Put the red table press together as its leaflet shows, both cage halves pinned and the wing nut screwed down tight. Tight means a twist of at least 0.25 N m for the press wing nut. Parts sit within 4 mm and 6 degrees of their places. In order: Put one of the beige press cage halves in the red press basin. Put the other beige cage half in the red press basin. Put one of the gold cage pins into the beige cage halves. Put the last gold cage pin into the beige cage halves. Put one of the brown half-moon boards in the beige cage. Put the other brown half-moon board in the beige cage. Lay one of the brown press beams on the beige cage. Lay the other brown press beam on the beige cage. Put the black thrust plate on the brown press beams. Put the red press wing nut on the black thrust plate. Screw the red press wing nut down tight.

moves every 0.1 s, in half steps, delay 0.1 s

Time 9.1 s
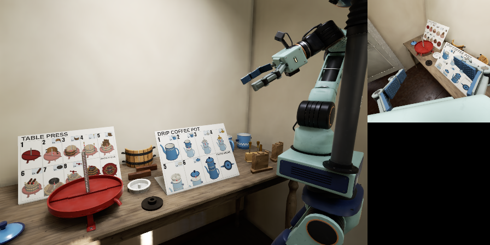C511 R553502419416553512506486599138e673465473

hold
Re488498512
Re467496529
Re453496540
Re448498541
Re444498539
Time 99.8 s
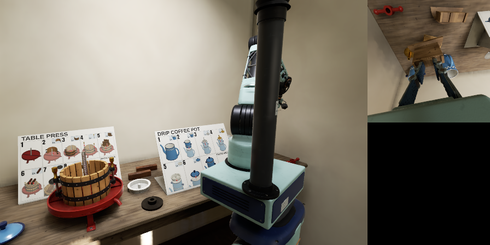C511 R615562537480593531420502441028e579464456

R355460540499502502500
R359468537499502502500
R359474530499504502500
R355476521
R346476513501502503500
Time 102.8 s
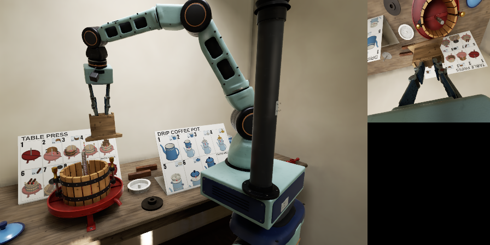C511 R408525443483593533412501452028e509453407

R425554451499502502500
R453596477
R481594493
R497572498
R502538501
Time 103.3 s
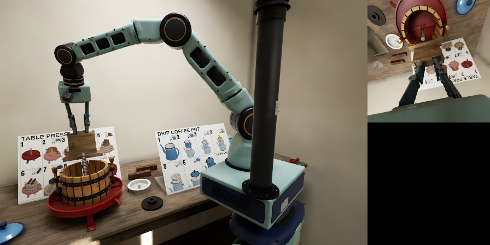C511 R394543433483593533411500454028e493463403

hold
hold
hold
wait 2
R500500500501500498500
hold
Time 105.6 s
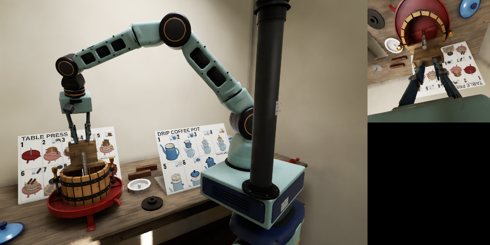C511 R396551430483593533411500454028e492464401

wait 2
R500498500
hold
R500508500
R502520501
R502532501
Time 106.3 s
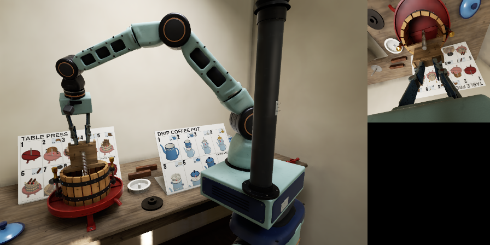C511 R396553430483593533411500454028e492465401

R500538500
R500540500
R500542500
R500542500
R500542500
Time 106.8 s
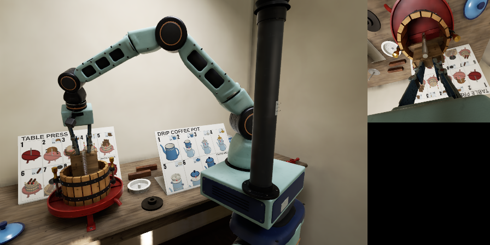C511 R396563430483593533411500454028e489467401

R502542501
R502538501
R500530500
R501524498
R501518498
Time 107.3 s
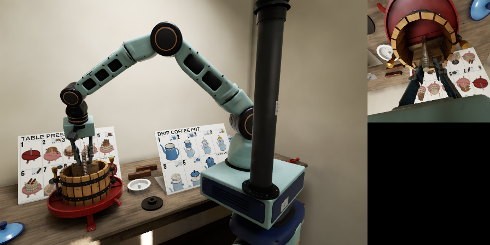C511 R396574430483593533411500454028e486470401

R500510500
hold
R500500500
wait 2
R500502500501498498512
hold
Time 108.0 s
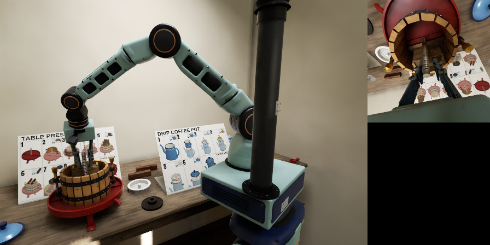C511 R396577430483593533411500454028e485471400

R502502501500500500500
R500502500
hold
hold
R501498498
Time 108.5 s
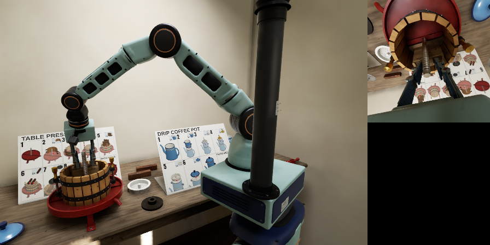C511 R396577430483593533412501453039e485471400

R502492497
R503472490
R507440483
R515410483
R523390493498500499500
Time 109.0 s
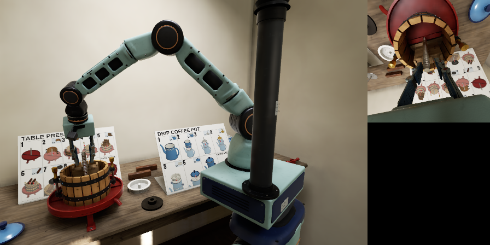C511 R397570428483593533412501453040e488468400

R537396515497502498500
R555440551495502497500
R566478588493502496500
R562504618492504498500
R556514640493504500500
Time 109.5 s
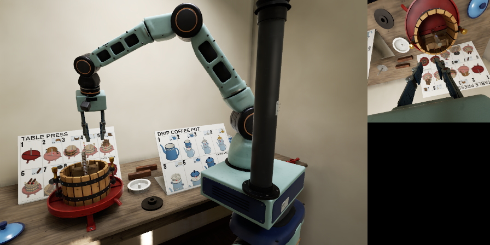C511 R409550438484594530411500454040e502457405

R560518650495502501500
R570516648496502502500
R579516645
R586516642501502503500
R593518637
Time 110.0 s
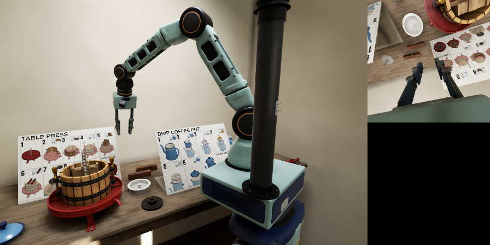C511 R427554477484595526410496456040e510454420

R602516630502502501500
R609516623503502499500
R612516613
R618516603502502497500
R625514595
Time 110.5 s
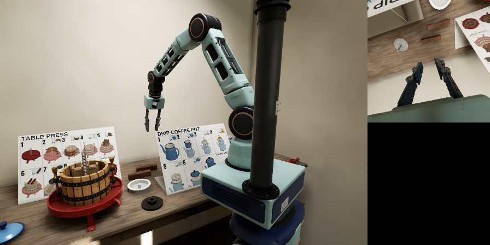C511 R455559512483595527410496457040e518454433

R630516586502502497500
R637516579503502495500
R645518572501502494500
R652516562500502493500
R654516550500504493500
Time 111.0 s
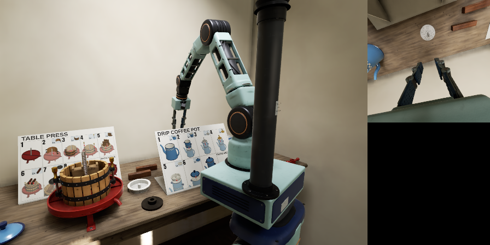C511 R492563535487595528409500458040e529455444

R658516543500502493500
R660516539499502495500
R658516531497502493500
R659518515496502491500
R660516497495502492500
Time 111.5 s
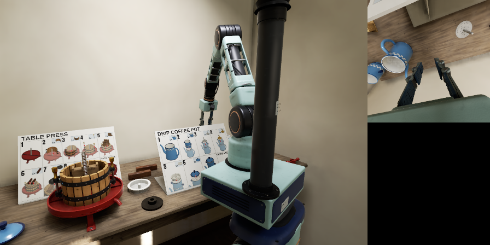C511 R540568547494596526408505460040e546457453

R659516475492504493500
R654516456491504492500
R637516437490502494500
R625514418487502495500
R618516398484502495500
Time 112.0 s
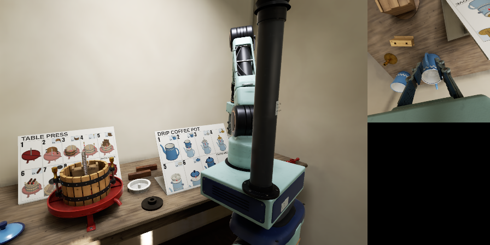C511 R581573536500598518408507462040e560457452

R604516387482502499500
R583514387481502500500
R564512401481502500500
R540508424486502501500
R521504457491502499500
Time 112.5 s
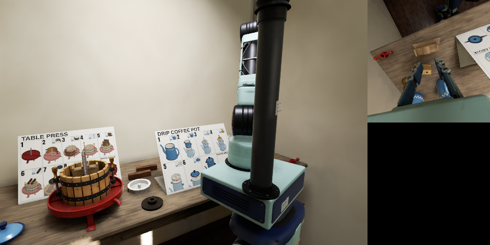C511 R603576510500600504407502462040e566454447

R508502482
hold
hold
hold
hold
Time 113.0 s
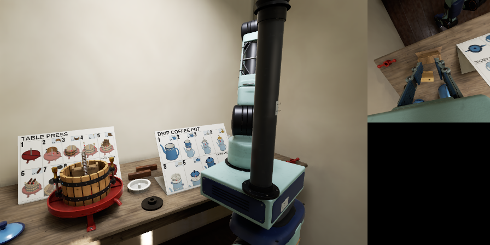C511 R606577504500600500407500463040e567454446

hold
hold
R498510503
R495524509
R494542510500502500500
R496554511
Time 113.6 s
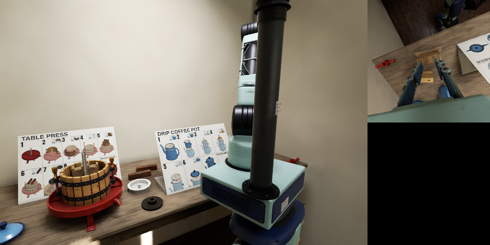C511 R606581505500600500407500463040e567455447

R497556505
R499548502
R500532500
R500518500
R500508500
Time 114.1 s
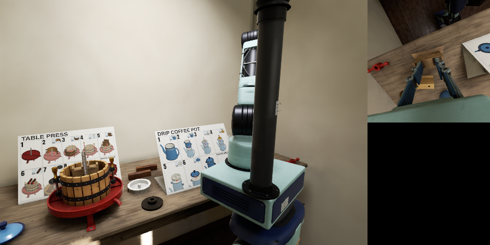C511 R605593506500600500407500464040e570460455

hold
hold
R498504499500500500460
hold
hold
hold
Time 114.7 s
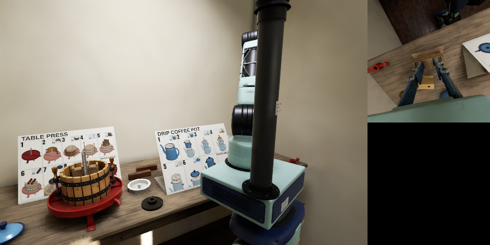C511 R605593506500600501407500464028e570461455

R500502500
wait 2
R500494500
R500480500
R500442500
R500414500
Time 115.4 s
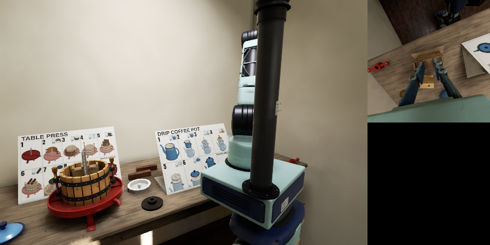C511 R605588506500600500407500464028e569458452

R500418500
R502442501
R502470501
hold
hold
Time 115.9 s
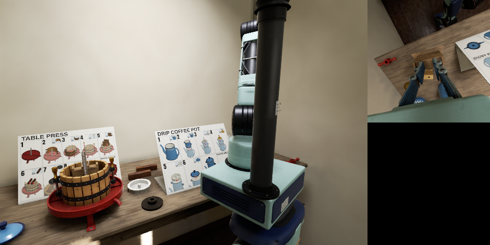C511 R605575506500600500407500464028e566454446

hold
R491486520504490498500
R478470545507478497500
R456448578510462494500
R437434598514450492500
R421432602514446492500
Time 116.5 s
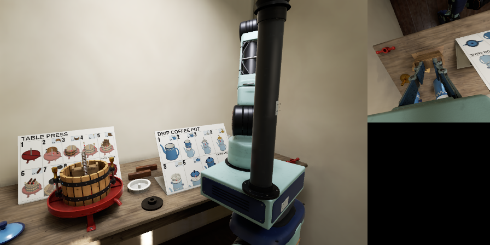C511 R600569516502600505414504449028e564453445

R408440597513450494500
R390456588513452494500
R374468579515452495500
R364474561513454498500
R354476546510456499500
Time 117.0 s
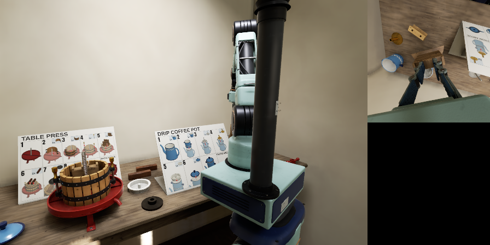C511 R573555541504598518447517417028e557454447

R353478524510462499500
R350480506509464501500
R349478487507464500500
R354480472504466500500
R358480465505468503500
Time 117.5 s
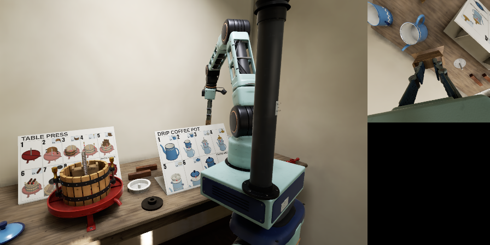C511 R532549547497596526482525405028e547453446

R364480466505470503500
R364480463503470502500
R357480455504468500500
R360480442504466500500
R369478431502468501500
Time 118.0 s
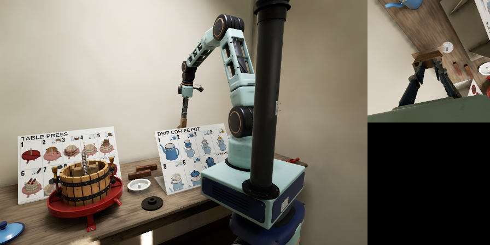C511 R493544536488595528511529405028e539451441

R372478422501468503500
R375480417502468501500
R381480411502466501500
R383478403500466500500
R392478396500466500500
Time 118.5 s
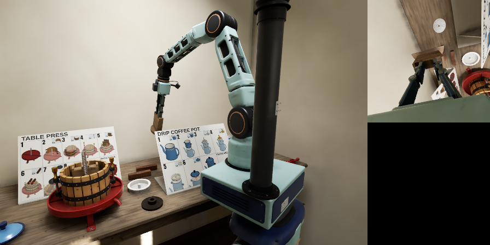C511 R458539514480595524539531413028e532451436

R401480392500464500500
R411480391501462498500
R420480392500462496500
R424482381499460495500
R425480372501454494500
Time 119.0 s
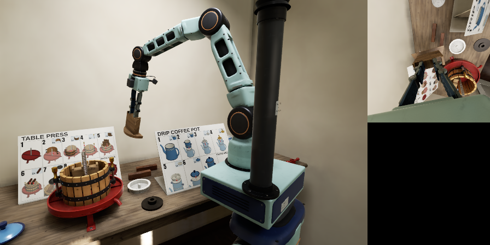C511 R430533482476596516570528434028e523451432

R432480367502450492500
R435480362501446491500
R444480360501440487500
R453478356501432482500
R464478358502424480500
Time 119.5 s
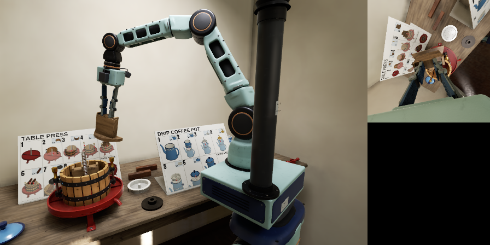C511 R414528448480598507594521472028e514454429

R472484367502420478500
R479500390501428479500
R481526414500440481500
R487566451500462488500
R491598476499480495500
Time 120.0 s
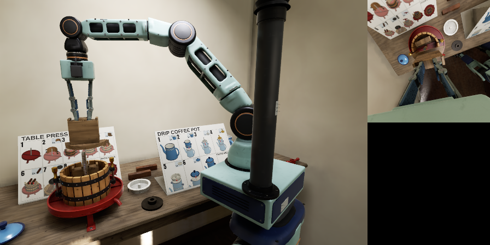C511 R406527416498600501592501538028e495465424

R496590495498492499500
R500560500
R502530501
hold
hold
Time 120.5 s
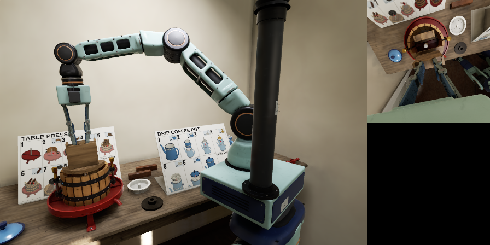C511 R405547412501600501588499547028e491469426

hold
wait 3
R499498502
R497500505
R497502510
R496504511
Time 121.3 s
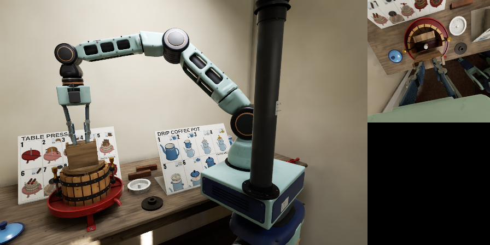C511 R404547413501600501588499547028e491469426

R497502510497502501500
R496502507
R497504505499500502500
R499508502
R500510500
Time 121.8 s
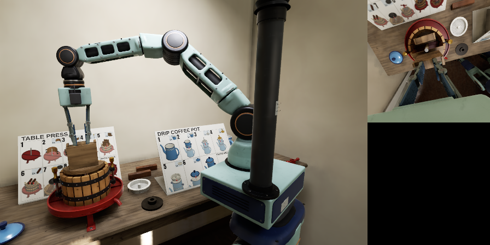C511 R403549416500600499589500546028e490470427

R500510500
R500510500
R502510501
R502508501
R500502500
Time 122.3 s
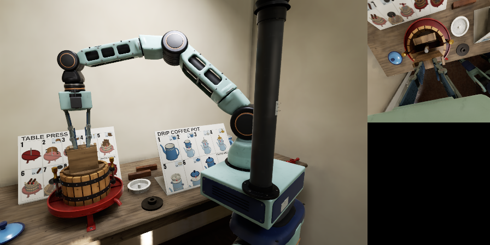C511 R403552416500600500589500546028e490471428

hold
hold
R500510500
R500522500
R500534500
R501538498
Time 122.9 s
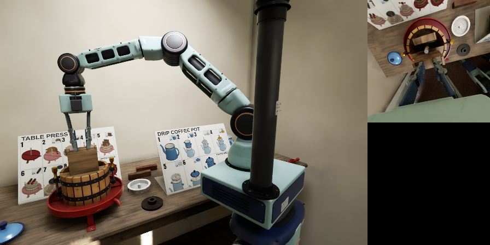C511 R403555416500600500589500546028e490471428

R503542499
R502542501
R500542500
R501542498
R501540498
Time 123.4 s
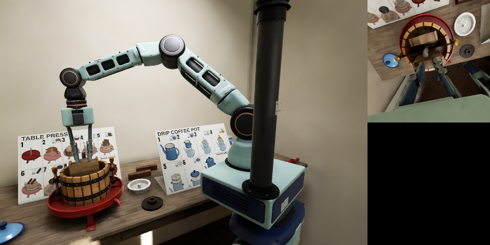C511 R403568415500600500589500546028e487474430

R500536500
R500530500
R500522500
R502514501
R502508501
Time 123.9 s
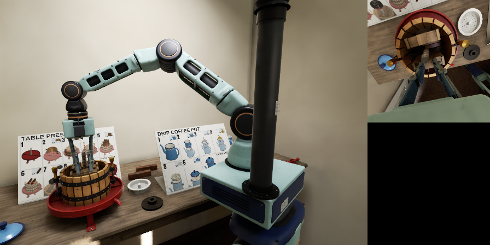C511 R403576415500600500589500546028e485477430

R500504500
hold
hold
hold
R500500500500500500512
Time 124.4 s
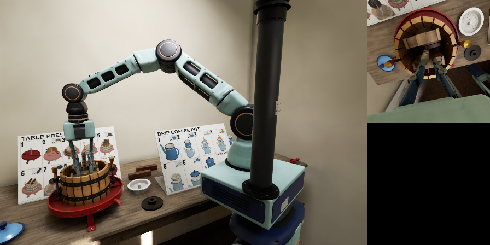C511 R403577415500600500589500546028e485477430

hold
hold
hold
R502498501
R502492501
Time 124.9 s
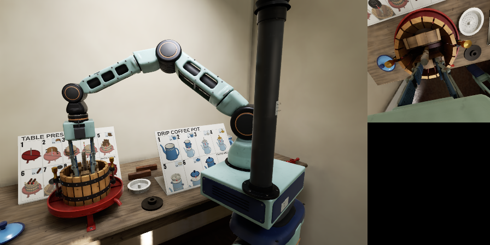C511 R404577415500600500589500546040e485477430

R500480500
R500464500
R503454507499508502540
R508452514499522506540
R513462529496538511540
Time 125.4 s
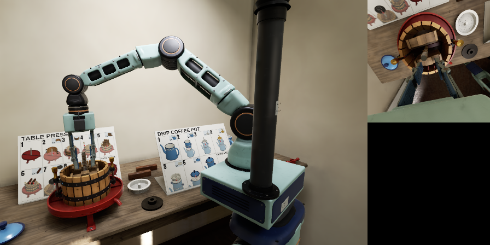C511 R404569416498600499591502542042e487474430

R518476541494556515540
R521490552490568517540
R517496557486574520540
R514496559483574518540
R513498561482576515538
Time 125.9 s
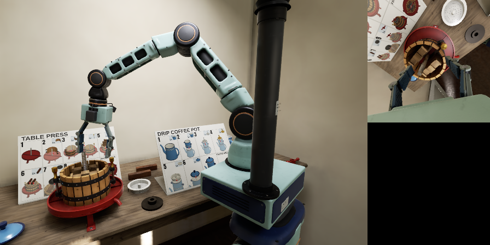C511 R409564431479598496595519477115e504461433

R513500564481576512500
R514500562480576509500
R517500566480580507500
R520502568482582503500
R522504569483582501500
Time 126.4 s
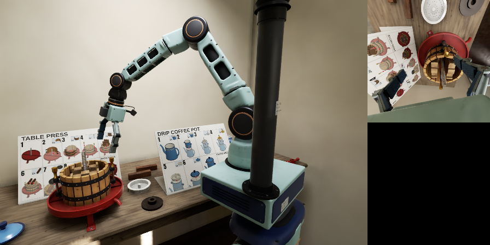C511 R413564447469595497557517420138e510457433

R524504565483580501500
R525504564486576501500
R528504563488578500500
R529506561491578499500
R531506562494578499500
